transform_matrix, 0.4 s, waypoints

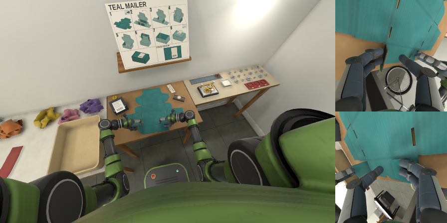R 479 -46 36, 15 60 -79, -19 -76 -62, 33, tips 0 -26 145, 12 25 147, -12 24 147. L 484 135 61, 12 -54 -83, 18 -82 55, 34, tips 0 26 146, 12 -25 147, -12 -25 147. Base. Camera 98 -12 851, 51 -10 -86, -19 -98 0
right matrix: 0.969 -0.193 0.153 0.479 -0.247 -0.764 0.596 -0.046 0.002 -0.615 -0.788 0.036; gripper: 0.033; thumb: 0.000 -0.026 0.145; index: 0.012 0.025 0.147; middle: -0.012 0.024 0.147
left matrix: 0.977 0.178 0.119 0.484 0.214 -0.815 -0.538 0.135 0.001 0.551 -0.835 0.061; gripper: 0.034; thumb: 0.000 0.026 0.146; index: 0.012 -0.025 0.147; middle: -0.012 -0.025 0.147
base: 0.000 0.000 0.000

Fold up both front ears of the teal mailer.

right matrix: 0.969 -0.195 0.150 0.478 -0.246 -0.764 0.596 -0.046 -0.001 -0.615 -0.789 0.031; gripper: 0.043; thumb: 0.000 -0.026 0.146; index: 0.012 0.031 0.149; middle: -0.012 0.037 0.149
left matrix: 0.977 0.180 0.116 0.483 0.214 -0.817 -0.535 0.094 -0.002 0.547 -0.837 0.058; gripper: 0.033; middle: -0.012 -0.023 0.146
